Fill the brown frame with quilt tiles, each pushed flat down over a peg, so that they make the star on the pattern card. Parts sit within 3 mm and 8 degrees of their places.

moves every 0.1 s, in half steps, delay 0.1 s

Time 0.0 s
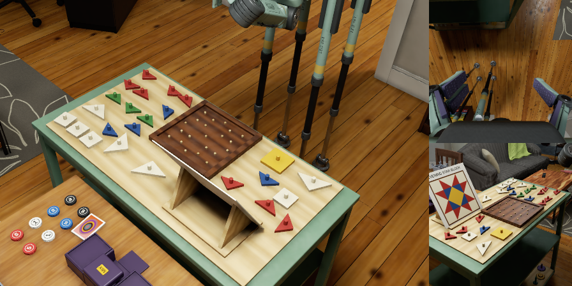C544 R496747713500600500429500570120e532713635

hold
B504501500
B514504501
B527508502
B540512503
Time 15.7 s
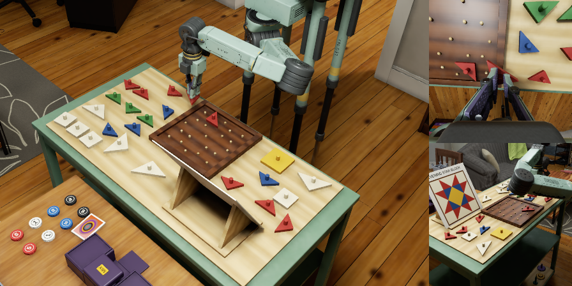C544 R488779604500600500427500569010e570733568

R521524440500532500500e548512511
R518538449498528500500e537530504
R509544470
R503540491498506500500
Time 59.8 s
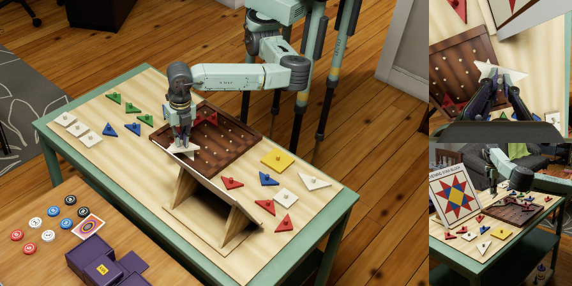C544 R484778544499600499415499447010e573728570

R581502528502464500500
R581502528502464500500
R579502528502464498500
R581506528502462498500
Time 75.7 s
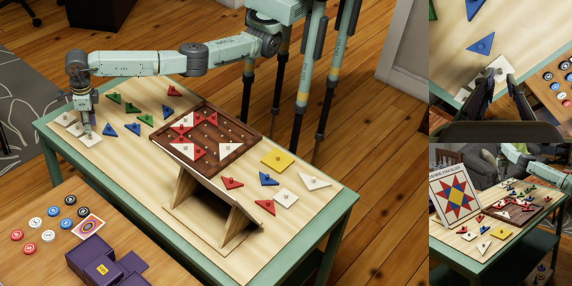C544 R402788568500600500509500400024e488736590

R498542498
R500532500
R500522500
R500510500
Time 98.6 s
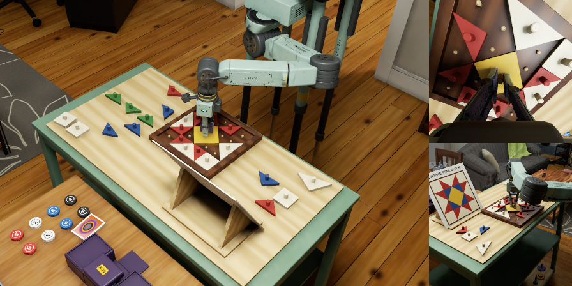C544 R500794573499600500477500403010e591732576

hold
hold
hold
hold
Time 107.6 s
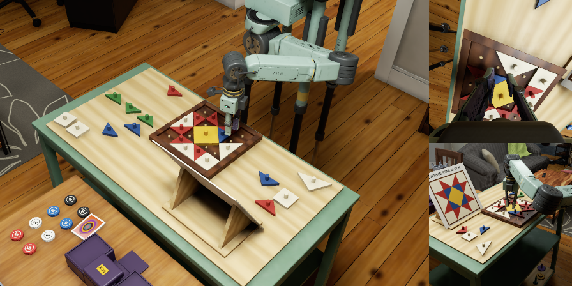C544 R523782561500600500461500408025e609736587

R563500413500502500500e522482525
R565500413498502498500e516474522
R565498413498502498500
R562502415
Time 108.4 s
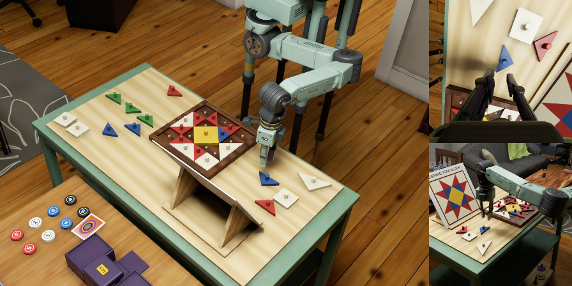C544 R548784527499600501458501409025e612737590

R508512487
R501504496
hold
hold
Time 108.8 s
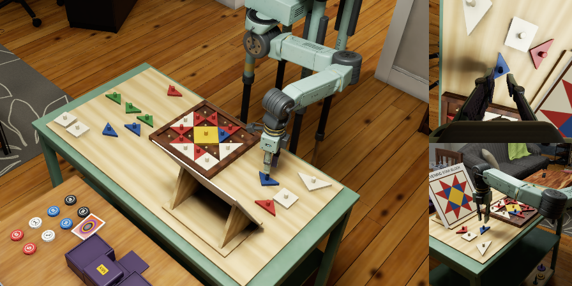C544 R549786525500600500458500409025e612738589

hold
R500502500
R500518500
R502534500
R502542500
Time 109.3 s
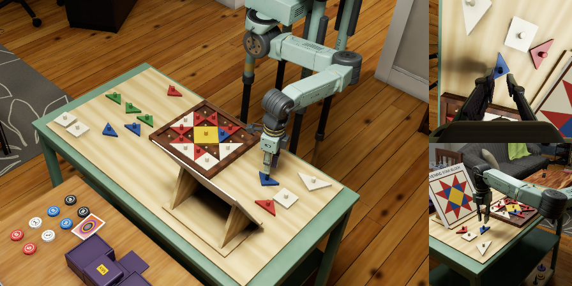C544 R549788525500600500458500409025e612739589

R500542498
R500534498
R500522500
R500512500
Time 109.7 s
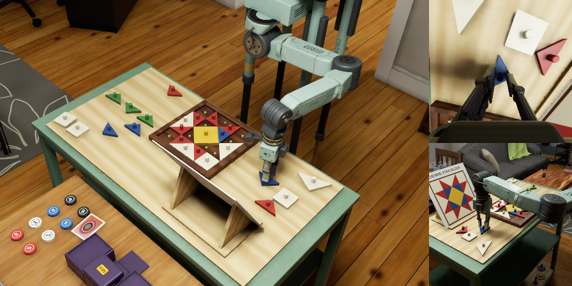C544 R550796525500600500458500409024e613743589

hold
hold
hold
R500498500500500500483
hold
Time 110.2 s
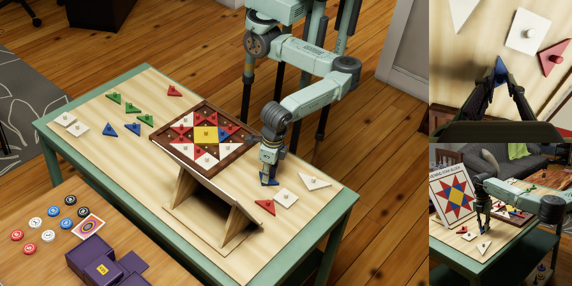C544 R549797525500600500458500409024e613743589

hold
hold
hold
hold
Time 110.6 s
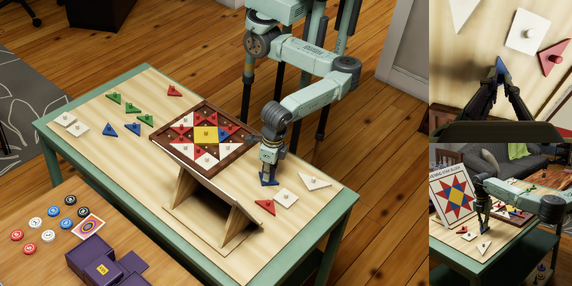C544 R549797525500600500458500409011e613743589

hold
R500500500500500500490
R500484500
R500454502
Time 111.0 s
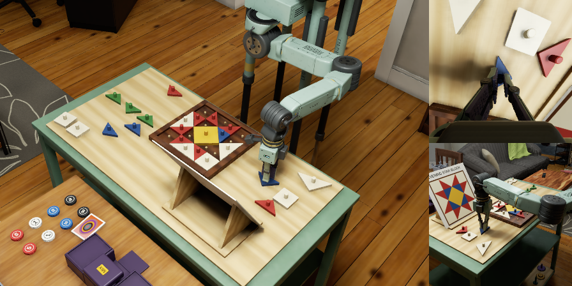C544 R549797525500600500458500409010e613743589

R489430508500494500500
R469420521500486500500
R445432537500478500500
R427458550502470500500
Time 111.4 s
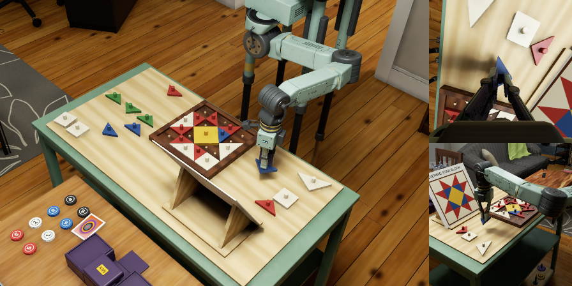C544 R543781529500600499467499406010e610734589

R416480558502464500500
R412494558500462500500
R414500558500464502500
R412500560500462502500
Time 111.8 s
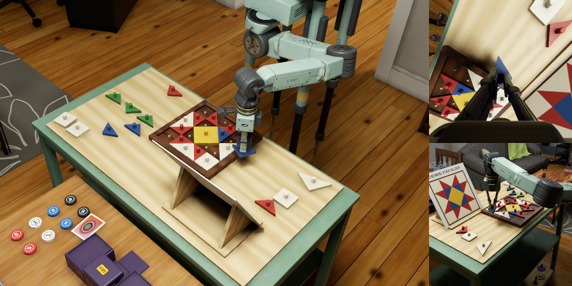C544 R525778542501600500493500400010e603728585

R414502558500462502500
R414504558502464502500
R421516553502466502500
R434534545500470500500
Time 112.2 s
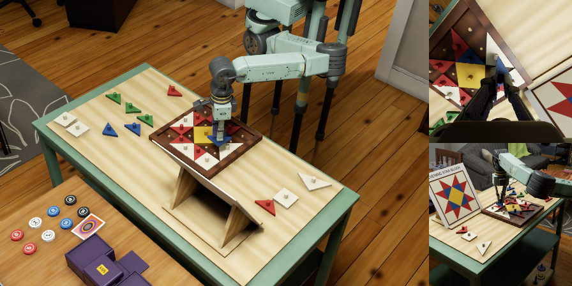C544 R509779553500600500517500401010e596724581

R452546532500478500500
R478544516
R494532503
R502516500500500502500
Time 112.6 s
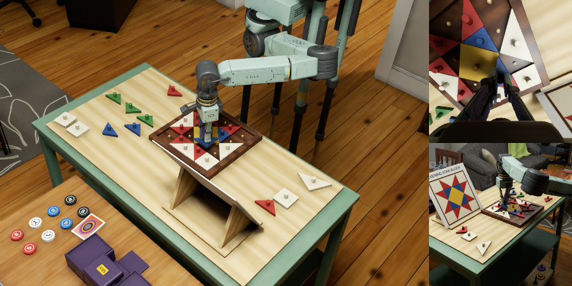C544 R501788559501600500530500404010e589724577

hold
hold
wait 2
R500502500500504500500
R500506498500508500500
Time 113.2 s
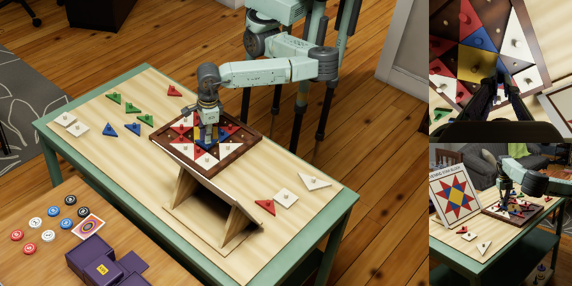C544 R501789559500600500529500404010e589726577

R500510498500508500500
R500512498
R500512500
R500510502
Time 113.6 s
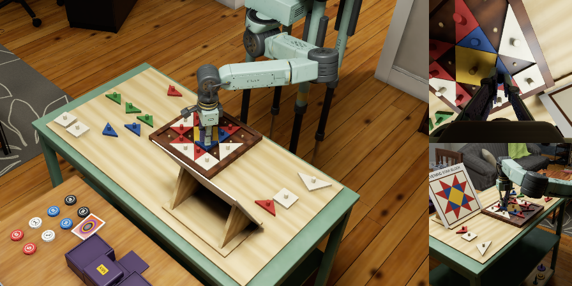C544 R501791558500600500525500403010e589727577

R500510500
R500510500
R500510500
R500508500
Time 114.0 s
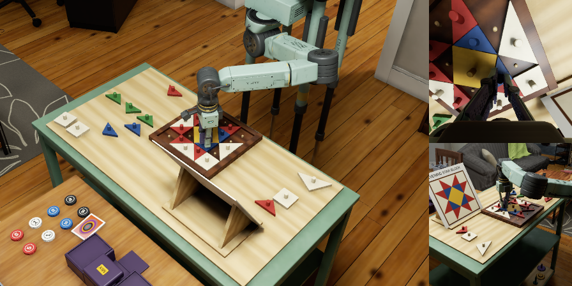C544 R501793558500600500525500403010e589728576

R500506500
hold
hold
R500500500
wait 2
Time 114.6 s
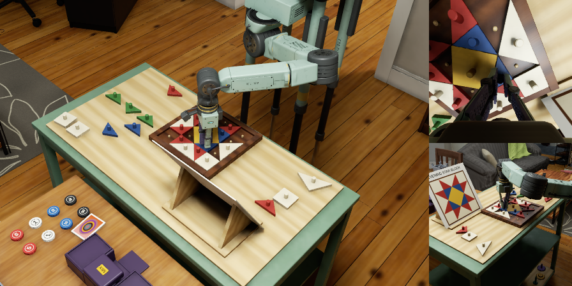C544 R501794558500600500525500403010e589728576

hold
R500500500500500500514
hold
hold
hold
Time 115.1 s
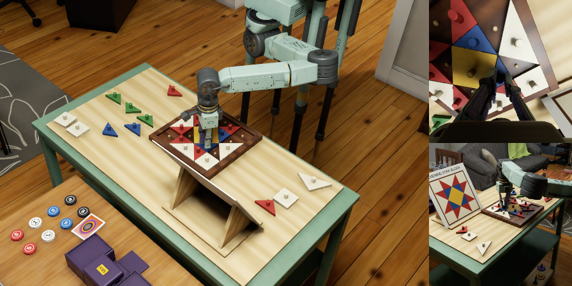C544 R501794558500600500525500403018e589728576

hold
hold
R500490500
R498466500
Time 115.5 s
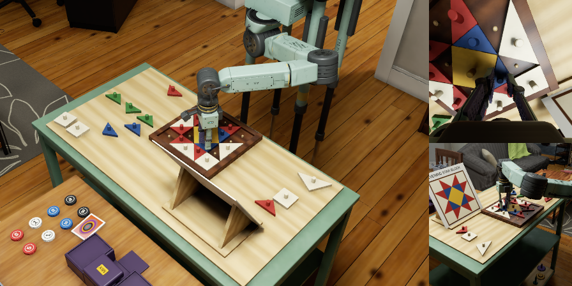C544 R501793558500600500525500403024e589728576

R484450502500504500500
R451450512500514500500
R422462520500524500500
R407480525500528500500
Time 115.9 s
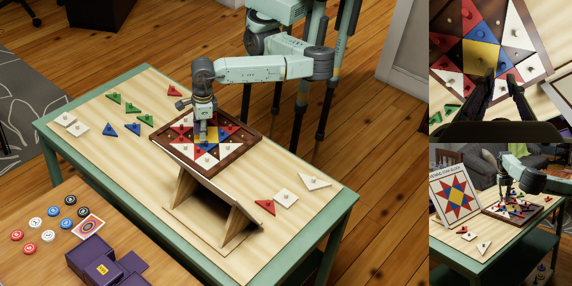C544 R491783561500600500516500401024e581724574

R402492524500528500500
R401498524500528500500
R402500524500528500500
R399500526500530502500
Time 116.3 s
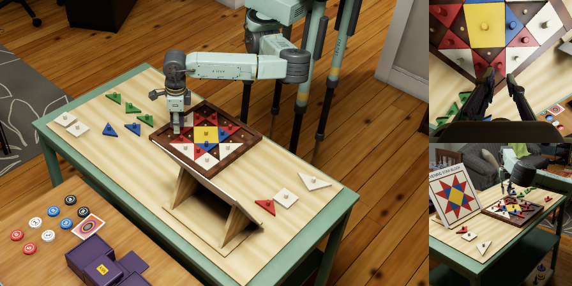C544 R473782565501600501497501400024e566723570

R403500525498528502500
R402500524498528500500
R402500524498528500500
R401500526500528502500
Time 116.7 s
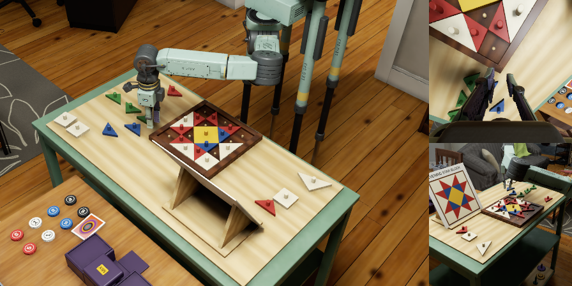C544 R449782571501600500473500404024e538725569

R403502525500528502500
R402502524498528502500
R404502523498528502500
R410506522500528502500
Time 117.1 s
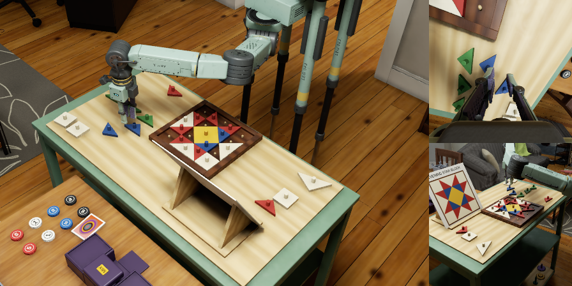C544 R428782577501600500454501411024e517728574

R424512518500522502500
R447520512498514502500
R471518507498508502500
R490510500498504502500
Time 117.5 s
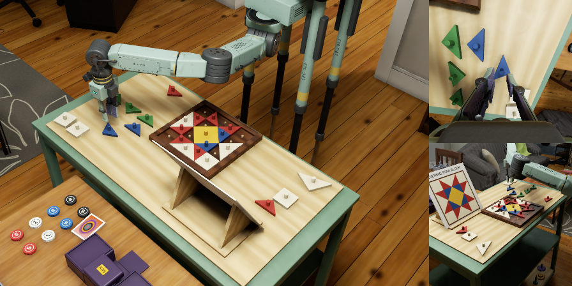C544 R416785580501600500443501418024e506731579

hold
hold
R500500500
hold
hold
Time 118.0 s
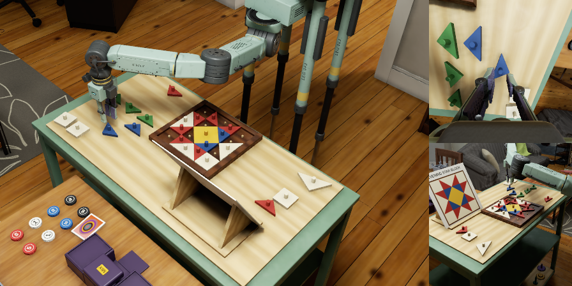C544 R415786580500600500443500418024e506732578

R500518500
R498536500
R498546500
R498544500
